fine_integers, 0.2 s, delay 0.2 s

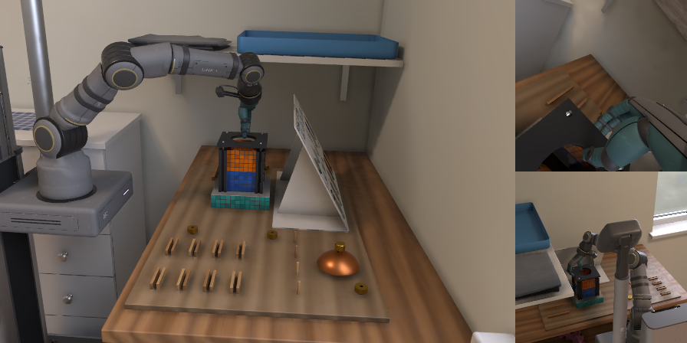R 512 186 992, 0 -8 -100, -3 100 -8, 24, tips 13 21 105, 19 57 105, 5 57 105. Base. Camera 630 -1107 1344, -6 94 -34, 100 7 3
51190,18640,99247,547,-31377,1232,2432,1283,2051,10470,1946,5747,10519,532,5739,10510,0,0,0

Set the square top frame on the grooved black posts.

51158,18660,98251,557,-31394,1242,940,1458,4738,9475,1850,4448,10110,447,4542,10018,1,3,-1
